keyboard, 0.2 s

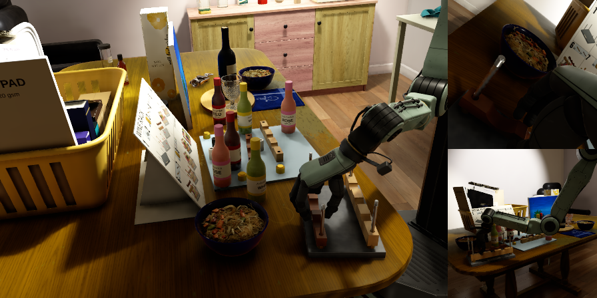R 186 613 793, -4 100 1, -100 -4 7, 31, tips 19 31 148, 30 80 150, 8 81 150, -13 48 80. Base. Camera 666, -3 47 88, 100 6 0

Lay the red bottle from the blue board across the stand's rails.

> a2 r19 w6 k1 e1
